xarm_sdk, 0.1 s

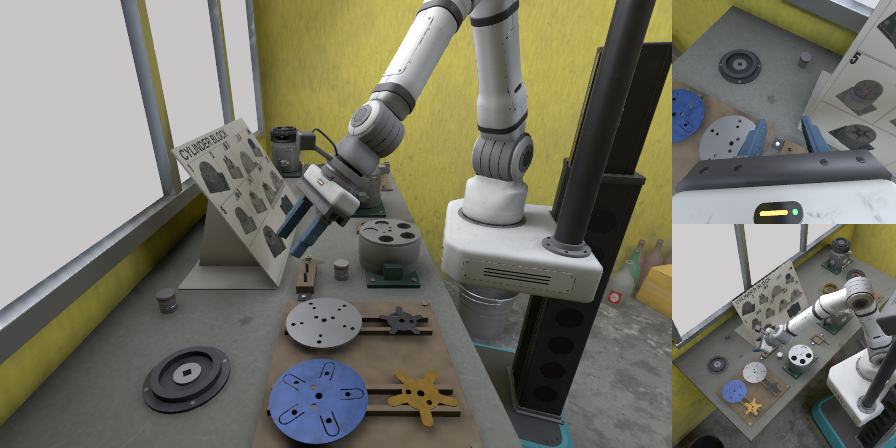R 414 460 114, 53 37 -76, 71 -68 17, 48. Base. Camera 179 928 369, 29 -87 -40, -95 -31 -1
arm.set_servo_cartesian([413.6, 459.6, 114.5, 167.4, -38.8, 54.3])
arm.set_gripper_position(373)
base.move(0.0, 0.0, 0.0)

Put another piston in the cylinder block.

arm.set_servo_cartesian([465.1, 501.5, 110.1, 168.9, -38.8, 35.5])
